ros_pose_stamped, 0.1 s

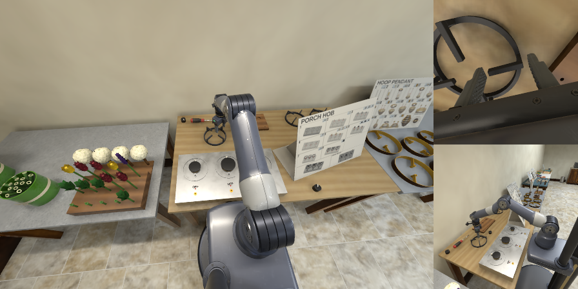R 686 65 47, -1 0 -100, 69 -73 -1, 64. Base. Camera 15 147 778, 59 -5 -81, -9 -100 0
pose: {position: {x: 0.6860, y: 0.0647, z: 0.0469}, orientation: {x: -0.929, y: -0.369, z: 0.002, w: 0.003}}
gripper: {position: 0.0643}
base: {forward: 0.0000, left: 0.0000, turn_left: 0.000}

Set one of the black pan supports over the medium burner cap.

pose: {position: {x: 0.6865, y: 0.0653, z: 0.0471}, orientation: {x: -0.929, y: -0.369, z: 0.002, w: 0.003}}
gripper: {position: 0.0243}
base: {forward: 0.0000, left: -0.0001, turn_left: 0.000}
